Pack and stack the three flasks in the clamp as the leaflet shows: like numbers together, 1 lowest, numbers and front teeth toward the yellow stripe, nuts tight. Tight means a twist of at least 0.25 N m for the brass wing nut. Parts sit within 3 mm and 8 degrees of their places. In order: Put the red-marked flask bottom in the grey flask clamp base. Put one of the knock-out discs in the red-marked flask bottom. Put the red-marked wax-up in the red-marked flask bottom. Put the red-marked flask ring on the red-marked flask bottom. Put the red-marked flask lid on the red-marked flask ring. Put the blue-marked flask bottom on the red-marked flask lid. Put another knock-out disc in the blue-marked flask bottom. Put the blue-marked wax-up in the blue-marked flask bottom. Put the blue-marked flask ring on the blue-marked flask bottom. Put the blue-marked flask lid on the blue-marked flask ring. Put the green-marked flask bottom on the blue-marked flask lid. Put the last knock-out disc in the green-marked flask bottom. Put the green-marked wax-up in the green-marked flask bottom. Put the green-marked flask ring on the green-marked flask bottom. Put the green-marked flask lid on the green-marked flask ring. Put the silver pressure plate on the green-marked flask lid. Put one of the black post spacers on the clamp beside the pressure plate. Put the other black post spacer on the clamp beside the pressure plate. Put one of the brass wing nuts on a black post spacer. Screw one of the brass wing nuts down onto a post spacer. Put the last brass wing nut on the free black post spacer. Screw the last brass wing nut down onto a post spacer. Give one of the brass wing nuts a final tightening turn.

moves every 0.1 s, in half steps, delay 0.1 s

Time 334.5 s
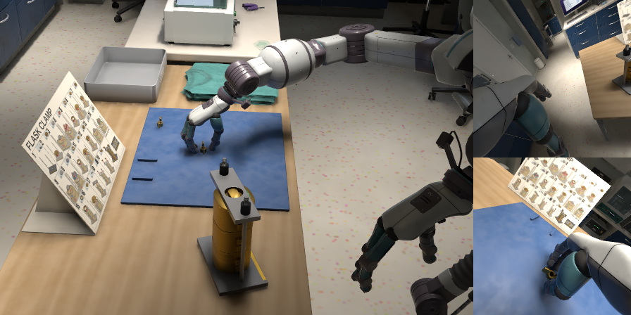C533 R486748646500600500401500486030t521533653i534583654m509583654e608682712 L578674438500600500591500541119t522514652i530370654m506370654e705630396

R500502500t500504500i500495500m500495500
Ri500495500m500495500
Rt500503500i500495500m500495500
Rt500504500i500495500m500495500
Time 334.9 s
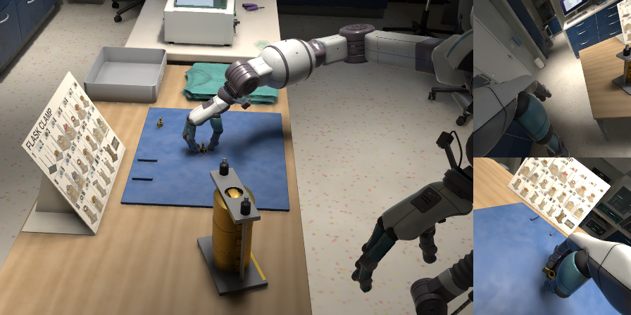C533 R486748646500600500401500486021t521536653i534578655m509577654e608682712 L578674438500600500591500541119t522514652i530370654m506370654e705630396

Ri500495500m500495500
Rt500504500i500495500m500495500
Rt500504500i500495500m500495500
Rt499500500i500495500m499500500
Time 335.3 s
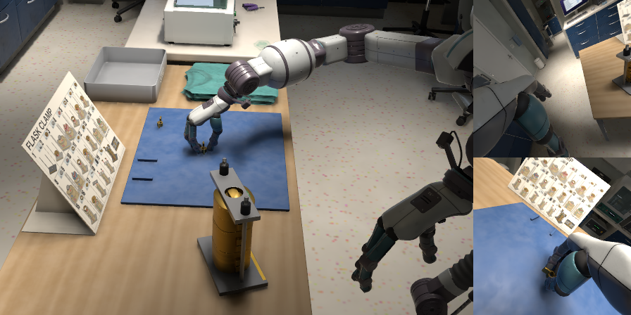C533 R486748646500600500401500486014t522538653i534573655m509572655e608682712 L578674438500600500591500541119t522514652i530370654m506370654e705630396

Rt500501500i500499500m500499500
Rt500507498i499498499m499497498
Rt501514496i498496498m500493497
R500500500t502518494i498493497m499492496
